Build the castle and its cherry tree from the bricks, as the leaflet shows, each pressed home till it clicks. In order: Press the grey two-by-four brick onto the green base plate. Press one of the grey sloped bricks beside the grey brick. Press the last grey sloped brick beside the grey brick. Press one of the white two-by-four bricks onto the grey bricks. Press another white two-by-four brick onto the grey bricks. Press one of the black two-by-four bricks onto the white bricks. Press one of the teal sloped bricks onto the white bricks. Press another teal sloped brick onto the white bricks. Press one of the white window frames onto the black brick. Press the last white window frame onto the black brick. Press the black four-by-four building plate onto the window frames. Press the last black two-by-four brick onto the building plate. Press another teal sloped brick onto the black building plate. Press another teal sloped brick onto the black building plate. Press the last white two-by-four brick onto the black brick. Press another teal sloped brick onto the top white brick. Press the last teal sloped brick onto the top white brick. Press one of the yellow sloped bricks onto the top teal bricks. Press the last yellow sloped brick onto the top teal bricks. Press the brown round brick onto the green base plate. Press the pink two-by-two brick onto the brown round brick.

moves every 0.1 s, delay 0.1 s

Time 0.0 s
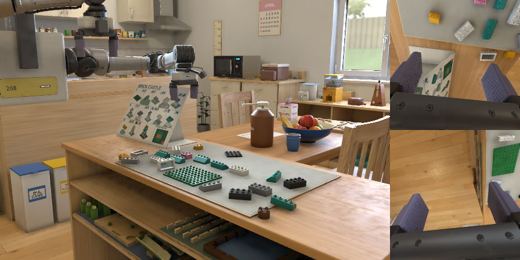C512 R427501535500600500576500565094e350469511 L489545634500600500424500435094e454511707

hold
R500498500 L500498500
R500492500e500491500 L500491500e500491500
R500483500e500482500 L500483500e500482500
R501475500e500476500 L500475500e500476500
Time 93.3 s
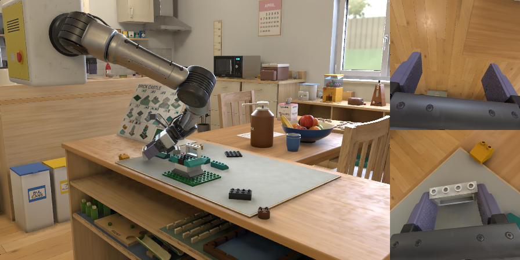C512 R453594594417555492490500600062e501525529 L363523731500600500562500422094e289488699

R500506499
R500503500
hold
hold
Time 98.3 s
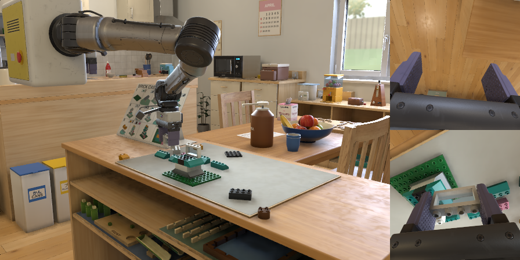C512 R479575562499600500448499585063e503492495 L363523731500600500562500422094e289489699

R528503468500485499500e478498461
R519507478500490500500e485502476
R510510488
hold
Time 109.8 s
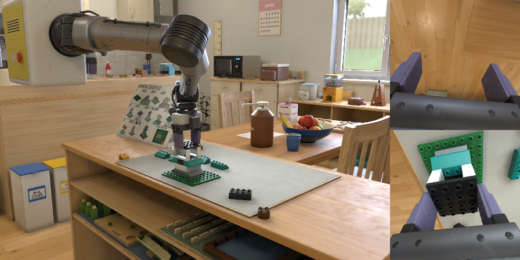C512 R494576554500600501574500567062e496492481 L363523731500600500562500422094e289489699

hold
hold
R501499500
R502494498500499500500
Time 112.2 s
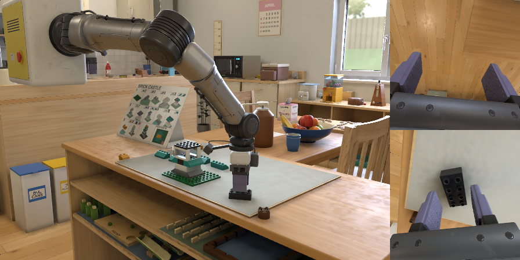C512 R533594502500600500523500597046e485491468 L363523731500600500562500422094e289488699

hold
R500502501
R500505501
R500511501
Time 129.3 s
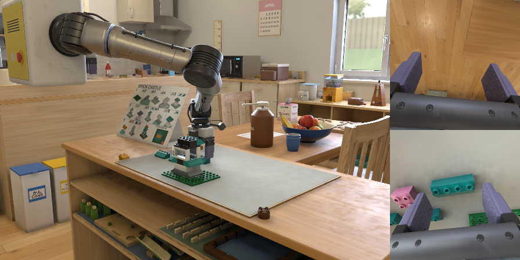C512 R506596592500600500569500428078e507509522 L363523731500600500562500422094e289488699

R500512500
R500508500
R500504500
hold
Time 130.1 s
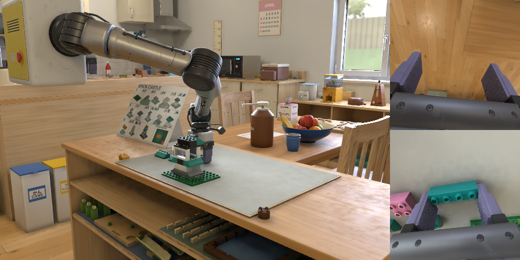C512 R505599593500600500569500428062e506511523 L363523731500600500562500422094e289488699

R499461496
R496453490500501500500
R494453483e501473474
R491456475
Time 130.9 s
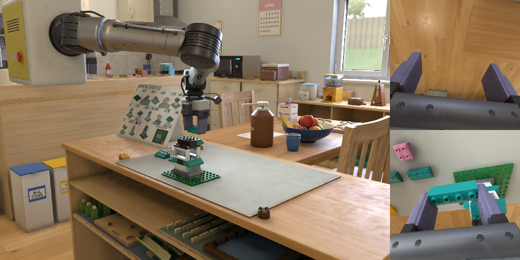C512 R500566576500600500568500427062e505495501 L363523731500600500562500422094e289488699

R481482455499501500500
R478488454
R478495455
R481506462500501501500
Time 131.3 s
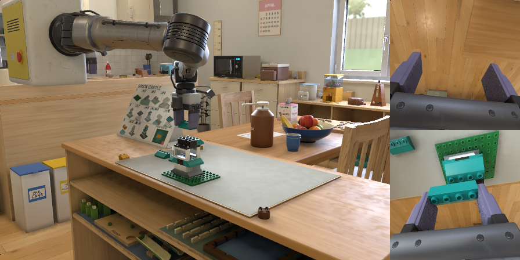C512 R492560558500600500567500426062e496491482 L363523731500600500562500422094e289488699

R486514472
R492515485
R497512494
hold
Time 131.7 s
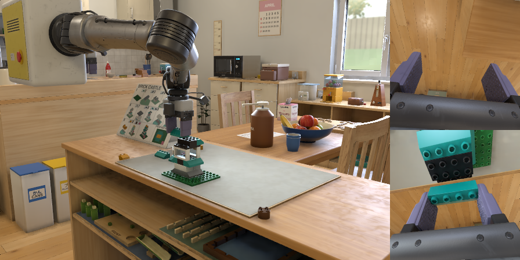C512 R487564547500600500567500426062e488490471 L363523731500600500562500422094e289488699

hold
hold
R500504500
R500508500
R500512500
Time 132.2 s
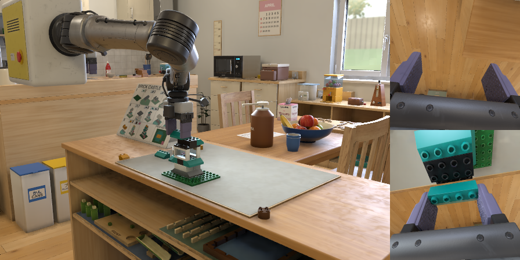C512 R487566547500600500567500426062e488491471 L363523731500600500562500422094e289488699

R500513500
R500511500
R500508500
R500504500
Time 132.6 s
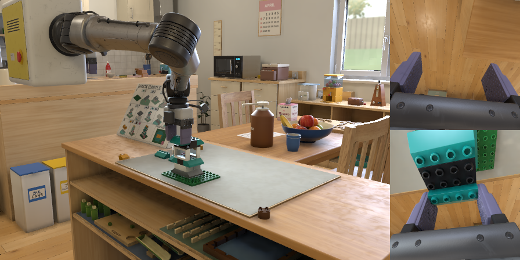C512 R487571547499600500567500426062e489492472 L363523731500600500562500422094e289488699

R499502499
R500501499
R501501500499500500500
hold
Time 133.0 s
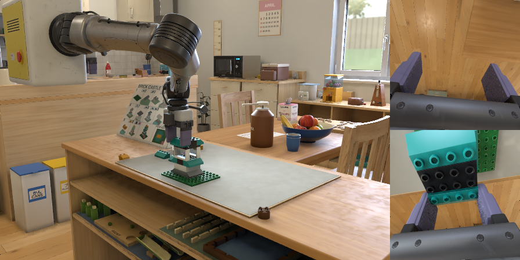C512 R487572547500600500567500426062e490492473 L363523731500600500562500422094e289488699

R501501502
R500501502
R499501501
R498503500
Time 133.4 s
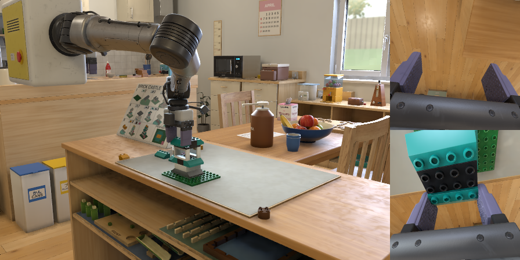C512 R487572548500600499567500426062e490493473 L363523731500600500562500422094e289488699

R498506499
R498508499
R497509499499500502500
R497508499
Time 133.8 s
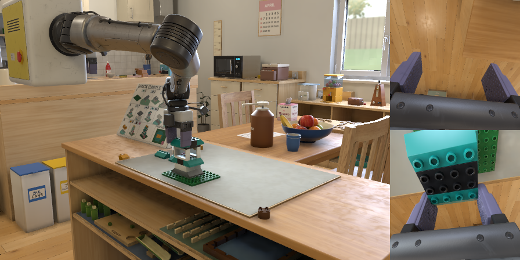C512 R487573548500600500567500426062e490493473 L363523731500600500562500422094e289488699

hold
hold
R499504499500500501500
R500501500500500500511
R500500500
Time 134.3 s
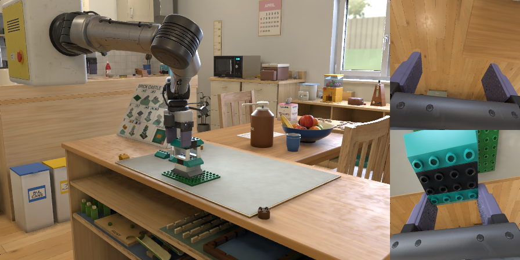C512 R487573548500600500567500426062e490493473 L363523731500600500562500422094e289488699

hold
hold
hold
hold
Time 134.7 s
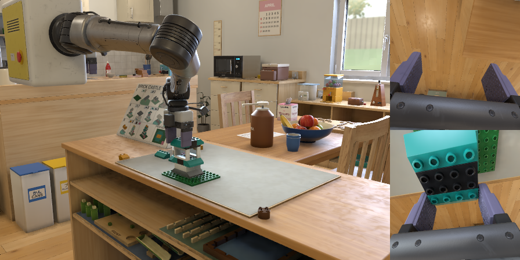C512 R487573548500600500567500426071e490493473 L363523731500600500562500422094e289488699

R500499500
R500495500
R500490501
R500486505500502500500
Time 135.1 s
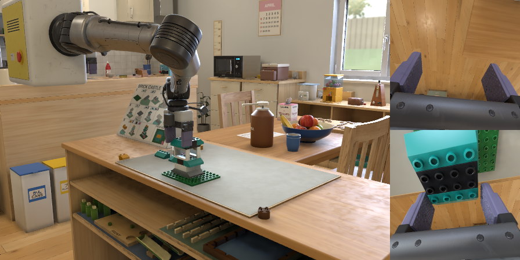C512 R487572548500600500567500426073e490493473 L363523731500600500562500422094e289488699

R500486509500503500500e505495505
R499489513500505500500
R499491516500506500505
R497494523500507500500
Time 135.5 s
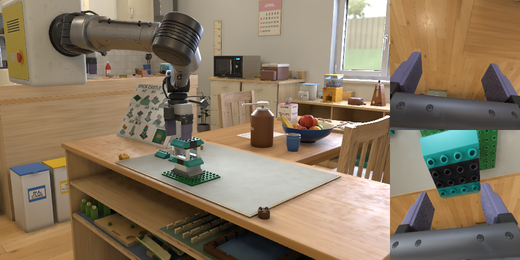C512 R487567551500600500564500423073e491491475 L363523731500600500562500422094e289488699

R497496531500508500500
R497499541500510500500
R496501549500511500500
R495504554500511500500e525508558
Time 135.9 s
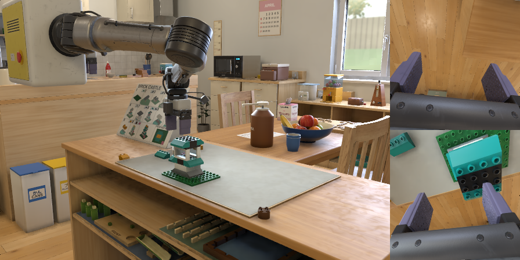C512 R486565563500600500554500416078e499493487 L363523731500600500562500422094e289488699

R495506555500510500500
R496508554500510500500
R495510554501510500500
R495513553501510500500
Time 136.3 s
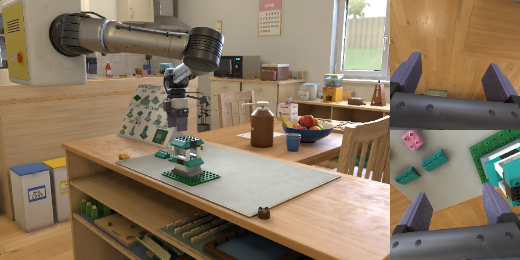C512 R484567585500600499541499409078e507498511 L363523731500600500562500422094e289488699

R495514553501510500500
R496516552500510500500e499512553
R496518551500510499500
R496521549500510499500
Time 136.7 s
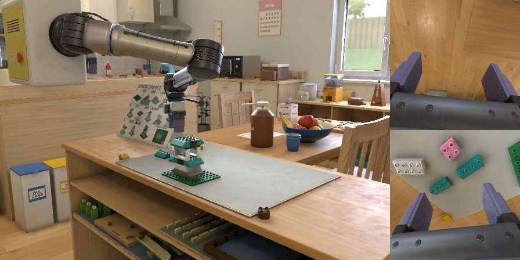C512 R482573607499600500527500404078e508504533 L363523731500600500562500422094e289488699

R495524545501510500500
R497524536501509500500
R498523525501507500500
R500520515
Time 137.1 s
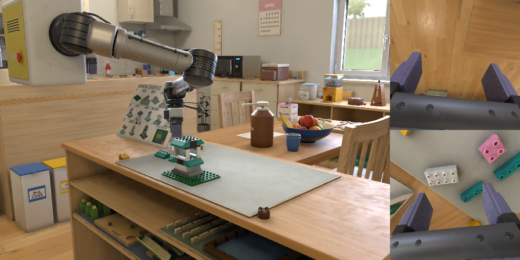C512 R480582626500600500513500401078e504511552 L363523731500600500562500422094e289488699

R500518508
R500517505
R500517502
R500513501
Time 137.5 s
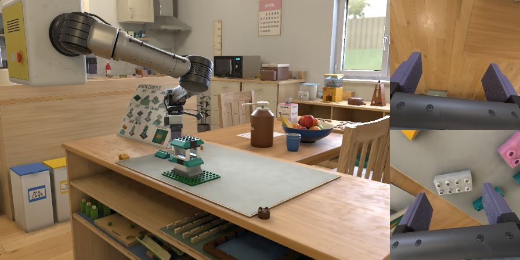C512 R480590630500600500510500401078e501516556 L363523731500600500562500422094e289488699

R500508500
R500504500
hold
hold
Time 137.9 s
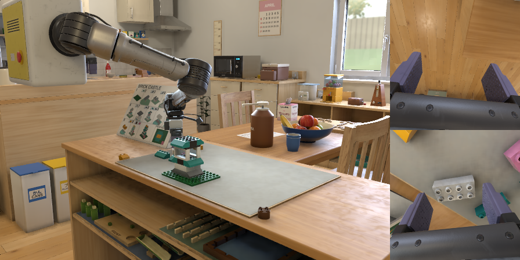C512 R480594631500600500510500401078e500518557 L363523731500600500562500422094e289488699

hold
R500503500
R500506500499501500500
R500511500
R500513501500500500472
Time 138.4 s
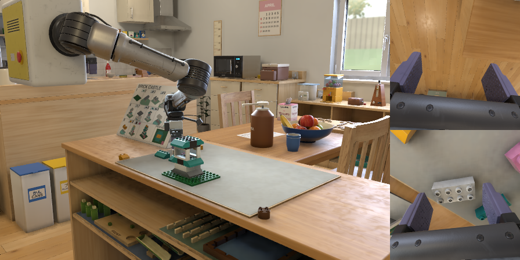C512 R480595631500600500510500400078e500519557 L363523731500600500562500422094e289488699

R500512500
R500508500
R500504500
hold
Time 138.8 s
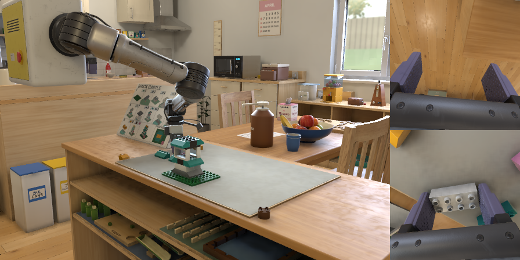C512 R480600631500600500510500400063e499521558 L363523731500600500562500422094e289488699

hold
R500494500
R500485499
R502469495500498500500e511479492
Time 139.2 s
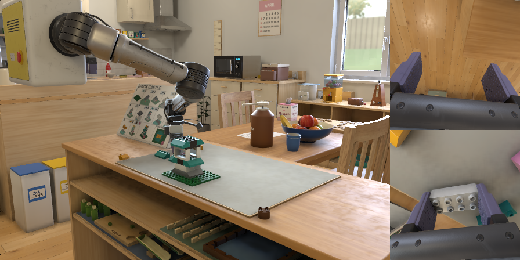C512 R480598631500600500510500400062e499521558 L363523731500600500562500422094e289488699

R503459487500495500500
R505455476500492500500
R506459465499489500500
R508466457499488500500
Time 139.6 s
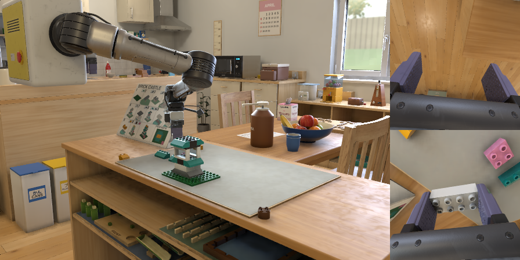C512 R481582624500600500518500402062e504512552 L363523731500600500562500422094e289488699

R509471452500488500500
R509477449500489501500
R509480447499489501500e504479447
R510482447499489500500
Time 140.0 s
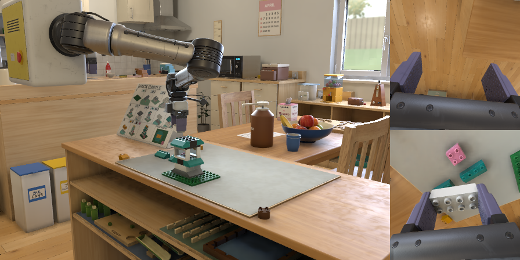C512 R485571604500600501534501406062e509503532 L363523731500600500562500422094e289488699

R510484447500489500500
R510487446500489500500
R510488445499489500500
R510489445499488500500
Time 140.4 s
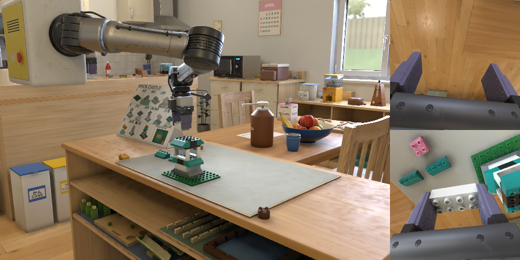C512 R489564582500600501549500413062e507496508 L363523731500600500562500422094e289489699

R510492446499488500500
R509496449500488500500
R508499455500488500500
R506504469500492500500
